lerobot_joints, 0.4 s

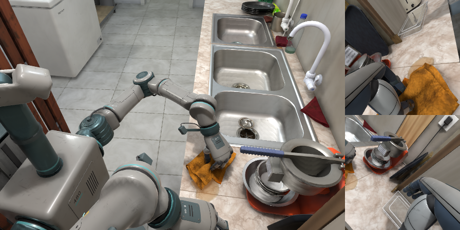R joints 155 43 68 104 87 93 -164, 460 -87 212, -1 -1 -100, 97 24 -1, 93, tips 15 -10 122, 21 103 119, 4 105 123, -13 105 119, -28 102 98. L joints 105 74 94 114 81 80 155, 500 194 26, 0 -1 -100, -72 70 0, 7, tips 19 -26 121, 21 -48 119, 4 -47 123, -13 -48 120, -27 -50 106. Torso joints 593. Camera 454 -269 725, -15 69 -71, 98 22 0
{"right_j1.pos": 155.0, "right_j2.pos": 43.5, "right_j3.pos": 68.1, "right_j4.pos": 104.1, "right_j5.pos": 87.0, "right_j6.pos": 92.7, "right_j7.pos": -164.4, "right_grip.pos": 100, "right_thumb_x.pos": 14.8, "right_thumb_y.pos": -9.7, "right_thumb_z.pos": 122.0, "right_index_x.pos": 21.3, "right_index_y.pos": 103.4, "right_index_z.pos": 119.1, "right_middle_x.pos": 3.9, "right_middle_y.pos": 105.1, "right_middle_z.pos": 122.9, "right_ring_x.pos": -12.5, "right_ring_y.pos": 105.4, "right_ring_z.pos": 119.5, "right_little_x.pos": -28.4, "right_little_y.pos": 101.5, "right_little_z.pos": 98.4, "left_j1.pos": 105.0, "left_j2.pos": 73.5, "left_j3.pos": 93.6, "left_j4.pos": 114.1, "left_j5.pos": 80.6, "left_j6.pos": 79.6, "left_j7.pos": 155.5, "left_grip.pos": 7, "left_thumb_x.pos": 19.4, "left_thumb_y.pos": -26.0, "left_thumb_z.pos": 121.2, "left_index_x.pos": 21.4, "left_index_y.pos": -48.3, "left_index_z.pos": 119.0, "left_middle_x.pos": 3.7, "left_middle_y.pos": -46.9, "left_middle_z.pos": 122.8, "left_ring_x.pos": -12.6, "left_ring_y.pos": -48.0, "left_ring_z.pos": 119.7, "left_little_x.pos": -27.3, "left_little_y.pos": -50.3, "left_little_z.pos": 106.0, "t1.pos": 593.4}

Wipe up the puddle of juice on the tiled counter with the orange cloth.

{"right_j1.pos": 155.0, "right_j2.pos": 43.4, "right_j3.pos": 68.0, "right_j4.pos": 104.0, "right_j5.pos": 87.0, "right_j6.pos": 92.7, "right_j7.pos": -164.5, "right_grip.pos": 100, "right_thumb_x.pos": 14.8, "right_thumb_y.pos": -9.7, "right_thumb_z.pos": 122.0, "right_index_x.pos": 21.3, "right_index_y.pos": 103.4, "right_index_z.pos": 119.1, "right_middle_x.pos": 3.9, "right_middle_y.pos": 105.1, "right_middle_z.pos": 122.9, "right_ring_x.pos": -12.6, "right_ring_y.pos": 105.3, "right_ring_z.pos": 119.5, "right_little_x.pos": -28.4, "right_little_y.pos": 101.5, "right_little_z.pos": 98.4, "left_j1.pos": 104.8, "left_j2.pos": 66.3, "left_j3.pos": 92.6, "left_j4.pos": 115.0, "left_j5.pos": 77.4, "left_j6.pos": 76.7, "left_j7.pos": 164.9, "left_grip.pos": 0, "left_thumb_x.pos": 19.1, "left_thumb_y.pos": -58.6, "left_thumb_z.pos": 106.9, "left_index_x.pos": 19.0, "left_index_y.pos": -31.4, "left_index_z.pos": 110.5, "left_middle_x.pos": 4.9, "left_middle_y.pos": -37.2, "left_middle_z.pos": 117.2, "left_ring_x.pos": -12.5, "left_ring_y.pos": -47.7, "left_ring_z.pos": 119.6, "left_little_x.pos": -27.4, "left_little_y.pos": -50.3, "left_little_z.pos": 106.0, "t1.pos": 593.3}
